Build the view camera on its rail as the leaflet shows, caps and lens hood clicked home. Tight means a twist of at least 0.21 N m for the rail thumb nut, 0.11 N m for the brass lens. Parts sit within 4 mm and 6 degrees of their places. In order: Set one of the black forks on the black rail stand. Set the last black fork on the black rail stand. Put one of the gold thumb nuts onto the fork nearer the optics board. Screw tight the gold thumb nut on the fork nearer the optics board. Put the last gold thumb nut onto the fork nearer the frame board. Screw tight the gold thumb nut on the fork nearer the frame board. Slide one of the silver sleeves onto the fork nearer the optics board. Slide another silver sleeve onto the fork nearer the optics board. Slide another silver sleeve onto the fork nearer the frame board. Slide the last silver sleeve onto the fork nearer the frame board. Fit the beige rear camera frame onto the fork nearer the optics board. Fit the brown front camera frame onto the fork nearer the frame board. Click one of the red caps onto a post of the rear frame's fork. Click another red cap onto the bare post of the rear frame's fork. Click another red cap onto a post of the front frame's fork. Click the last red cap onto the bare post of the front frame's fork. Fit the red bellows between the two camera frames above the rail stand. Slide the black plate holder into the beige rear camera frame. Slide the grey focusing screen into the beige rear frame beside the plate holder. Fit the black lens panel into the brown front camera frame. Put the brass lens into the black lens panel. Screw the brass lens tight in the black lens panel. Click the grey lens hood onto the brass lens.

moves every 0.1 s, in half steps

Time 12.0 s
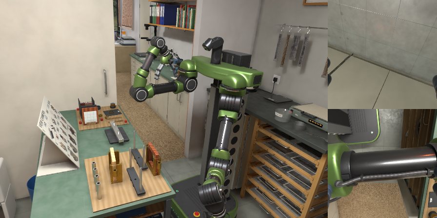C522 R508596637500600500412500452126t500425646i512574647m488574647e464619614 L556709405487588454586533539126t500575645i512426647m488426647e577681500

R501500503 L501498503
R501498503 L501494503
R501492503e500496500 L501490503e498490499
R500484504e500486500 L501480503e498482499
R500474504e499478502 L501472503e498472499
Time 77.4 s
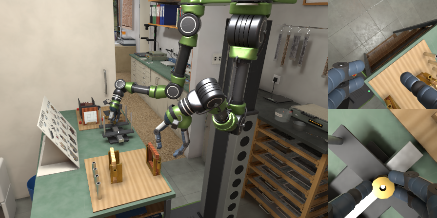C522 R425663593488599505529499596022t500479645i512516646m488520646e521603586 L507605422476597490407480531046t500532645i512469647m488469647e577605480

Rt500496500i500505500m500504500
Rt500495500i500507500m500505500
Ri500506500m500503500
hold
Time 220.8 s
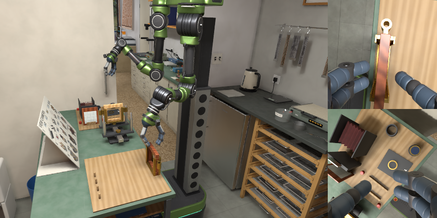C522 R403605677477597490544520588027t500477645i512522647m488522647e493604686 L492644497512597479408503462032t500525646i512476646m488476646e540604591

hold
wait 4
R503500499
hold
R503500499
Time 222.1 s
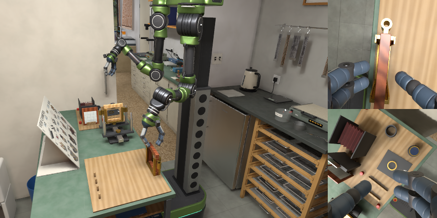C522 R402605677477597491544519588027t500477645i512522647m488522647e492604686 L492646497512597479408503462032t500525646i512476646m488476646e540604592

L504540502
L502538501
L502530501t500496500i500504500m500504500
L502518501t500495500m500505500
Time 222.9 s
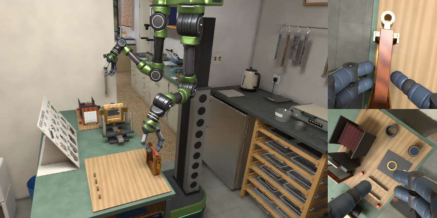C522 R402605677477597491544519588027t500477645i512522647m488522647e492604686 L492653497512597479408503462021t500519646i512480646m488481646e541604593

Lt500495500i500504500m500505500
Lt500495500i500504500m500505500
Lt500499500i500504500m500505500
Li500505500m500500499
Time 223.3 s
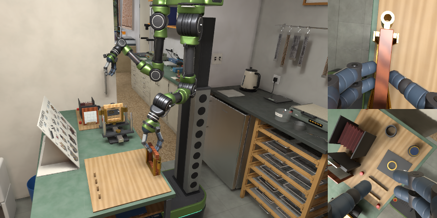C522 R402605677477597491544519588027t500477645i512522647m488522647e492604686 L492653497512597479408503462013t500515646i512485647m488485647e541604593

Lt500495498i500502499m500503499
Lt500488495i500505498m500507497
Lt500483493i500509496m500512496
Lt500484493i500510496
Li500511495m500513495
hold
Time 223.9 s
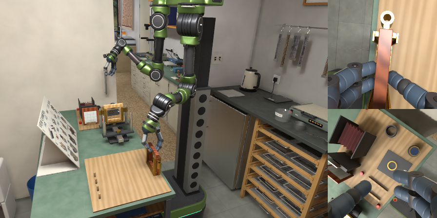C522 R402605677477597491544519588027t500477645i512522647m488522647e492604686 L492653497512597479408503462011t500513645i512485646m488486647e541604593

L502496501i500511496
L502484501
L502468501
L498436504
L494406510503504499500
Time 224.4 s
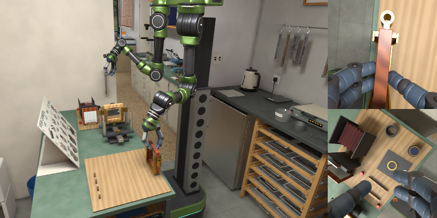C522 R402605677477597491544519588027t500477645i512522647m488522647e492604686 L492649497512597479408503462011t500513645i512485646m488486647e541604592

L481380525503512497500
L466368542505524498500
L446370560505536498500
L429382575505548498500
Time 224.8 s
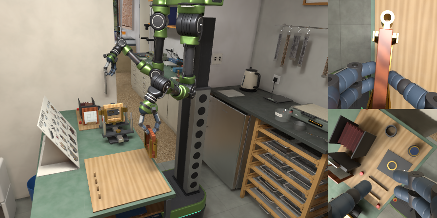C522 R403605677477597491544519588027t500477645i512522647m488522647e492604686 L488631502511597479405505470011t500513645i512485646m488486647e539604588

L415400588503560497500
L406420598503570497500
L402438603502576496500
L403452605501578498500
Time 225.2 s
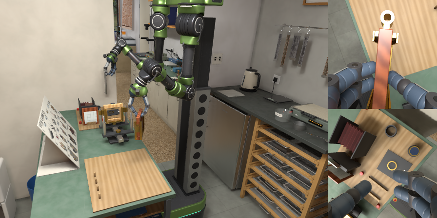C522 R402605677477597491544519588027t500477645i512522647m488522647e492604686 L472613518505597477401507510011t500513645i512485646m488486647e536605583

L406466609502580501500
L409478612502580501500
L411488617501580503500
L414498621500580504500
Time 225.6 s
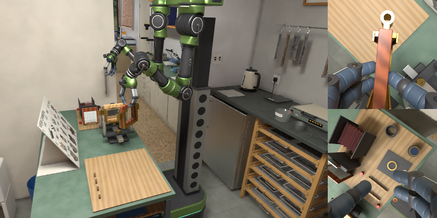C522 R402605677477597491544519588027t500477645i512522647m488522647e492604686 L455609536495597477416508553011t500513645i512485646m488486647e531604579

L419512627502578505500
L427526628504576506500
L437542617504568506500
L452556597506554507500
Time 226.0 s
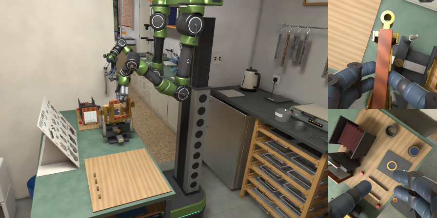C522 R402605677477597491544519588027t500477645i512522647m488522647e493604686 L443612555485597481442506581011t500513645i512485646m488486647e528604580

L471556566505536504500
L487546538504520502500
L498528516
L502514505
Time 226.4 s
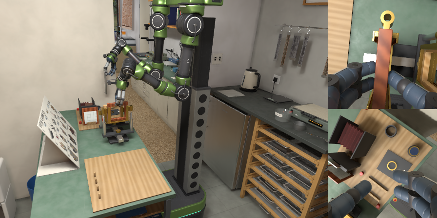C522 R402605677477597491544519588027t500477645i512522647m488522647e493604686 L438621566480597487460504591011t500513645i512485646m488486647e530604581

hold
hold
hold
L502498501t500487494i500512495
hold
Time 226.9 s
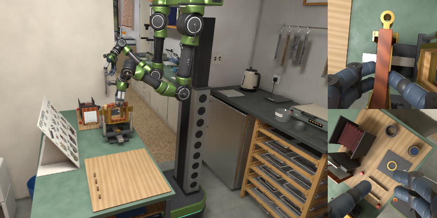C522 R402605677477597491544519588027t500477645i512522647m488522647e492604686 L438622566480597487460504592011t500513645i512485646m488486647e530604581

L502502501
L499508502496502500500
L499516502
L501522503496502498500
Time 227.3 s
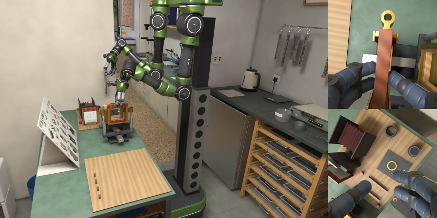C522 R402605677477597491544519588027t500477645i512522647m488522647e492604686 L437623566479597486461505592011t500513645i512486646m488486647e531604581

L501526503
L502532501
L502538501
L502540501
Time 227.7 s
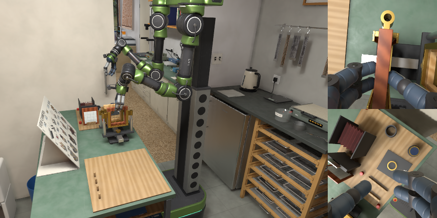C522 R402605677477597491544519588027t500477645i512522647m488522647e492604686 L437629566480597485461506592011t500513645i512486646m488486647e532604582

L502536501
L502528501
L503518499
hold
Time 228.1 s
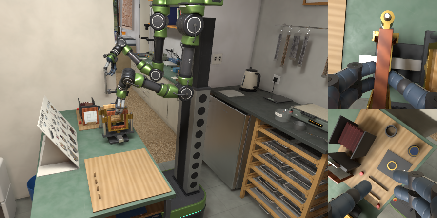C522 R402605677477597491544519588027t500477645i512522647m488522647e492604686 L437634566480597485461506592011t500513645i512486646m488486647e534604582

hold
L504498502
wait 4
L503500499
hold
hold
hold
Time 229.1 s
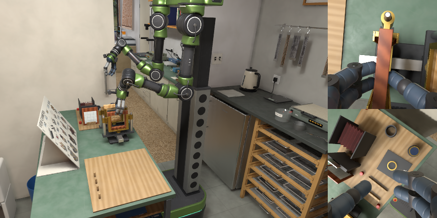C522 R402605677477597491544519588027t500477645i512522647m488522647e492604686 L437635566480597485461506592012t500514645i512485646m488486647e534604583

Lt500493498i500506498m500507498
Lt500500501i500501500m500501500
Lt500502500i500498500m500498500
Lt500502500i500497500m500497500
Lt500503499i500496500m500496500
Lt500507500i500494500m500494500
Li500496500
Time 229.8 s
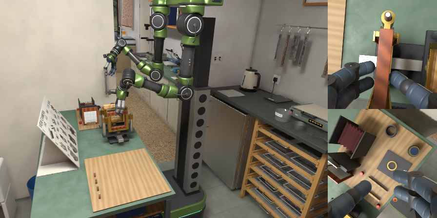C522 R402605677477597491544519588027t500477645i512522647m488522647e492604686 L437635566480597485461506592018t500517645i512482646m488482647e534605583

Li500497500
hold
hold
L504492502
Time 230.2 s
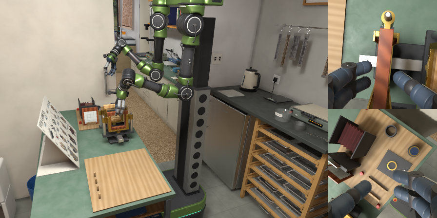C522 R402605677477597491544519588027t500477645i512522647m488522647e492604686 L437635566480597485461506592027t500523646i512478646m488478647e534604583

L507478503
L506460511
L502442522
L484436550
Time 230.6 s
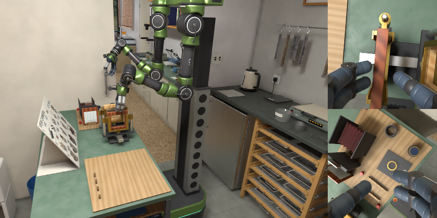C522 R402605677477597491544519588027t500477645i512522647m488522647e492604686 L438630568480597485461506592027t500523646i512478646m488478647e534604582

L460442583503500499500
L439456613503500497500
L423472633505500498500
L415484640505500498500
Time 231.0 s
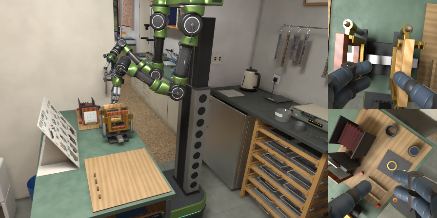C522 R402605677477597491544519588027t500477645i512522647m488522647e492604686 L429621584481597486461506592027t500523646i512478646m488478647e524604582

L412492643505500498500
L412498643506500496500
L412502643506502496500
L413516640508502497500
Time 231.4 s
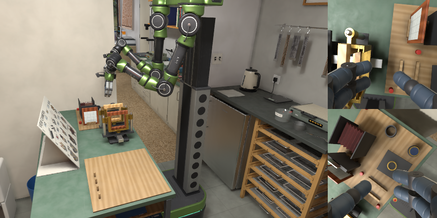C522 R402605677477597491544519588027t500477645i512522647m488522647e493604686 L411621611485598489462504592027t500523646i512478646m488478647e507600587

L416538634
L426570619507500499500
L439604598507500499500
L457632569507500499500
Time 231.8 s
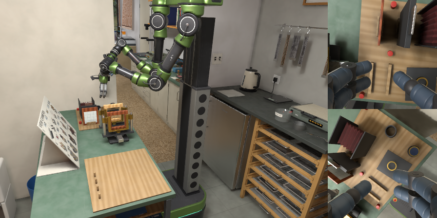C522 R402605678477597491544519588027t500477645i512522647m488522647e493604686 L398634631487599492462502592027t500523646i512478646m488478647e495594595

L473652539505500498500
L489658517505500498500
L497650503
L502626496504500500500
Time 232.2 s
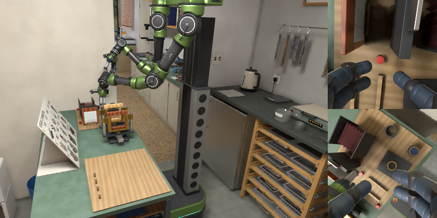C522 R402605677477597491544519588027t500477645i512522647m488522647e493604686 L396659635489599494462501592027t500523646i512478646m488478647e491592597

L502590494
L502556494
hold
hold
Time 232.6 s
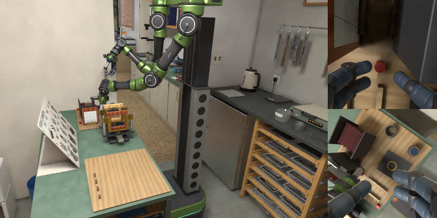C522 R402605678477597491544519588027t500477645i512522647m488522647e493604686 L395669635489599495462500592027t500523646i512478646m488478647e489590597

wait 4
L503498497
R503498499
hold
hold
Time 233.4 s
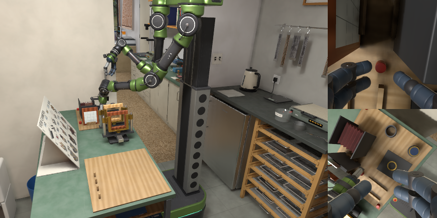C522 R402605678477597491544519588027t500477645i512522647m488522647e493604686 L396669635489599495462500592027t500523646i512478646m488478647e489591597

L501510498
L501522498
L501532498
L501536498
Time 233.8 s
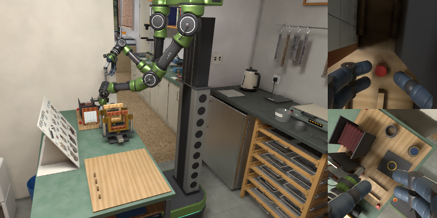C522 R402605678477597491544519588027t500477645i512522647m488522647e493604686 L395673635489599495462500592027t500523646i512478646m488478647e487590598

L501534498
L501528498t500496500i500504500m500505500
Lt500495500i500505500
L503506499t500495500m500505500
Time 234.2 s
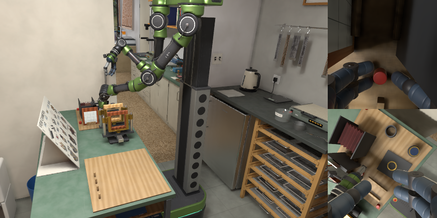C522 R402605678477597491544519588027t500477645i512522647m488522647e493604686 L395678635489599495462500592020t500519646i512482646m488482647e484588598

Lt500495500i500505500m500506500
Lt500495500i500505500m500505500
Lt500495500i500505500m500505500
Lt500495500i500505500m500506500
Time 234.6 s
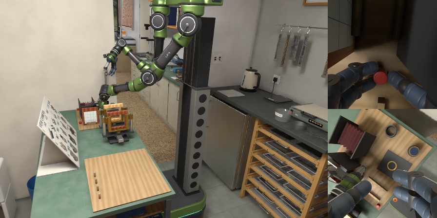C522 R402605677477597491544519588027t500477645i512522647m488522647e493604686 L395677634489599495462500592011t500514646i512487647m488485647e484588598

Lt500499500i500505500m500501500
Li500505500
Lt500496498i500502499m500504498
Lt500492497i500503498m500506498
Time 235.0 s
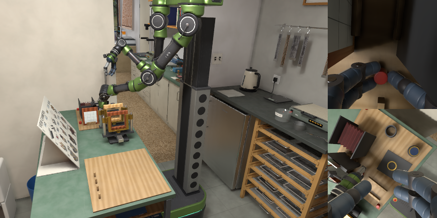C522 R402605678477597491544519588027t500477645i512522647m488522647e493604686 L395678634489599495462500592010t500514646i512489647m488486647e484587598

Lt500489495i500505497m500508497
Lt500493497i500503498m500506498
Lt500493497i500504498m500507498
L503496499i500505498
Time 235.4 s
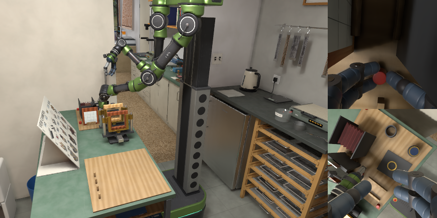C522 R402605678477597491544519588027t500477645i512522647m488522647e492604686 L395678635489599495462500592008t500512645i512488646m488486647e484588598

L503486499
L505470498
L510440496t500493498i500506498m500508497
L518412488499500497500
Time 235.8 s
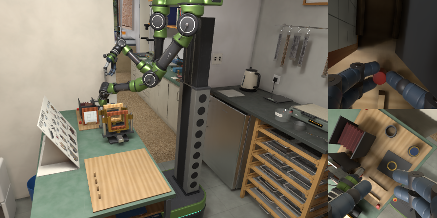C522 R402605678477597491544519588027t500477645i512522647m488522647e493605686 L396671634489599495462500592008t500512645i512488646m488486647e487590597

L529384475495496496500
L539370462493492495500t500492497
L549364449491488494500
L555364438490486494500
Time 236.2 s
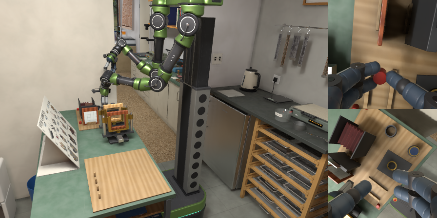C522 R402605678477597491544519588027t500477645i512522647m488522647e493604686 L402650628491599492458504591008t500512645i512489646m488487647e497595594

L563368430490484494500
L567372426490484494500
L569378420492484493500
L568384413492486493500
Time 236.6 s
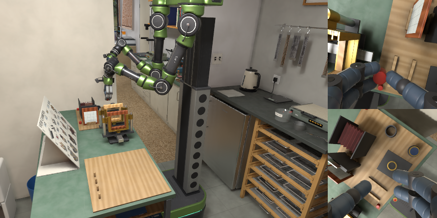C522 R402605678477597491544519588027t500477645i512522647m488522647e492604686 L413629615495599486450509586008t500512645i512489646m488487647e504599590

L564392405494494493500
L552404398496502494500
L525428396499516497500
L495460401503530499500
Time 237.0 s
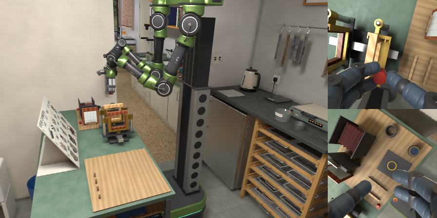C522 R402605678477597491544519588027t500477645i512522647m488522647e492604686 L420614599496599485453511588008t500512645i512489646m488487647e506599586

L458504412509540504500
L432546427514544508500
L432578449516536509500
L446590467513526510500
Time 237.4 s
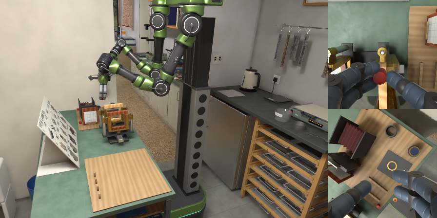C522 R402605677477597491544519588027t500477645i512522647m488522647e492604686 L410622587490599494474503597008t500512645i512489646m488487647e500597581

L470578484
L488556493
L498530499501502503500
L502514501
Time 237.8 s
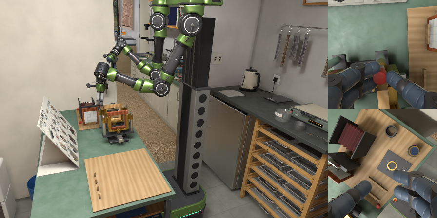C522 R402605677477597491544519588027t500477645i512522647m488522647e493604686 L407631586488599497478500598008t500512645i512489646m488487647e500597579

hold
hold
hold
hold
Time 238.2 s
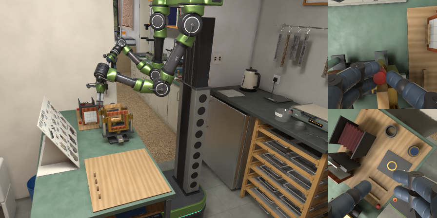C522 R402605677477597491544519588027t500477645i512522647m488522647e492604686 L406631586488599497479500598008t500512645i512489646m488487647e501597579

L502506501
L504512502498500499500
L504518502
L502518501
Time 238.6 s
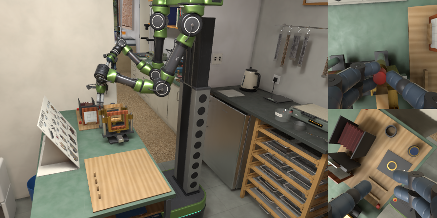C522 R402605677477597491544519588027t500477645i512522647m488522647e493604686 L407633586488599497479501598008t500512645i512489646m488487647e501598579

L503518499
L503514499
L503508499
hold
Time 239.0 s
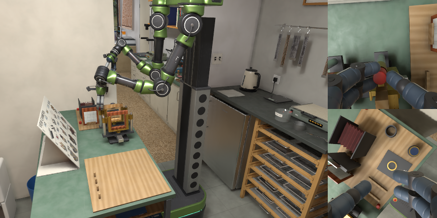C522 R402605677477597491544519588027t500477645i512522647m488522647e493604686 L406636586488599496479501598008t500512645i512489646m488487647e501598580

hold
hold
L503506499501500498500t500488495i500509497m500512496
L500510500502500496500t500484493i500512495m500514494
L501514498m500514494
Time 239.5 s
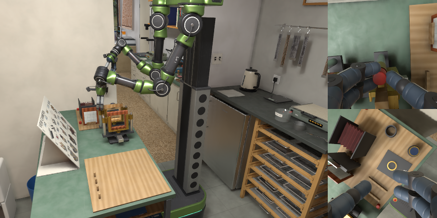C522 R402605677477597491544519588027t500477645i512522647m488522647e493604686 L406637586489599497479501598006t500512645i512489646m488488646e501598579

L503514499
L503508499
L503498499
L503492499
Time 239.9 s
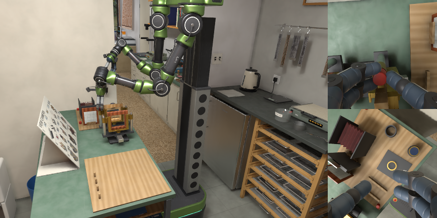C522 R402605678477597491544519588027t500477645i512522647m488522647e492604686 L406637586490599497479501598006t500512645i512490645m488488646e500597579

L503490499
L503490499
hold
hold
R510508491 Lt500488495i500508497m500511496
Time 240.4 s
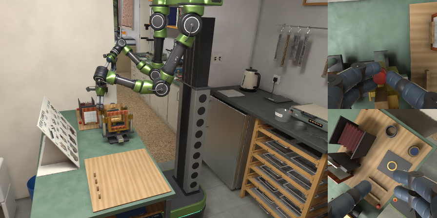C522 R402605677477597491544519588027t500477645i512522647m488522647e492605686 L406636586490599497479501598006t500512645i512490646m488487647e500597579

R519522480 L503490499t500496499i500503499m500504499
R534546458502500496500 L504480500t500501500i500499500m500499500
R548568440502500494500 L507466499t500502500i500498500m500498500
R563590420504500491500 L516448492500496500500t500503499i500497499m500497499
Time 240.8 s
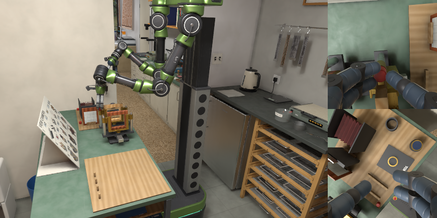C522 R406612672478597491545518588027t500477645i512522647m488522647e501604685 L406634586490599497478501598008t500513645i512489646m488486647e500597579

R571606410505500489500 L531438478502490501500t500506500i500494500m500495500
R576614403505500487500 L554436451504478502500t500507500i500492501m500494500
R577616402505500487500 L578438424505468504500t500506500i500493501
R577616400506500485500 L596446401507456505500t500504500
